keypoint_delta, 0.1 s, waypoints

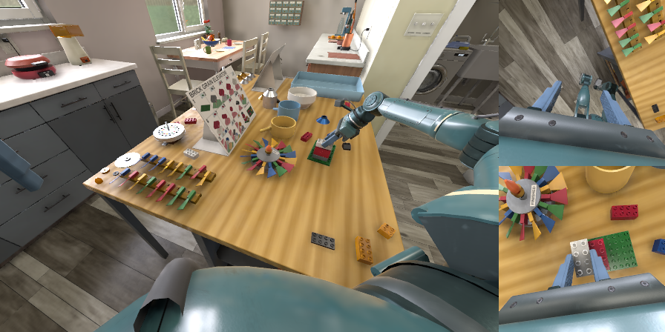R 317 408 575, -42 87 25, 49 -1 87, 30. L -344 179 140, -2 100 1, 90 2 43, 73. Base. Head -20 44. Camera 1300, 0 69 73, 100 0 0

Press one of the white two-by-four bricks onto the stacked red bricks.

R496516503519503523489504470 L500501504500500499500500499 B500500500 E501500
